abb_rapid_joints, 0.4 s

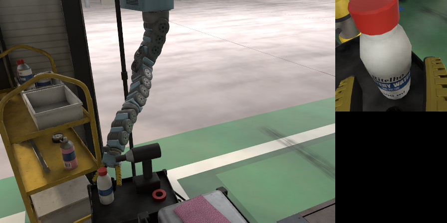R joints 92 13 -23 7 -21 -7 -21, 606 -620 780, 59 -61 -54, -67 -73 9, 81. Torso joints 243. Base. Camera 1531 -939 1590, -73 52 -44, 59 81 -2
MoveAbsJ [91.8,13.1,-22.5,6.7,-21.0,-7.2,-21.5], vmax, fine, tool0;
g_MoveTo 81.5;
Set_torso [243.3];
Set_base [0.0,0.0,0.0];

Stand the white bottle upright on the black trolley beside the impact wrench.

MoveAbsJ [101.3,6.7,-29.9,11.9,-24.1,-11.4,-42.9], vmax, fine, tool0;
g_MoveTo 81.2;
